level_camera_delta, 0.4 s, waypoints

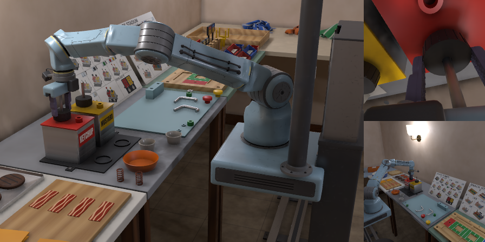R -365 536 1433, 0 100 -1, -46 -1 -89, 52. Base. Camera 688, 0 38 93, 100 1 0

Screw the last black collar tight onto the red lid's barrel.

R500503499501505499491 B500500500
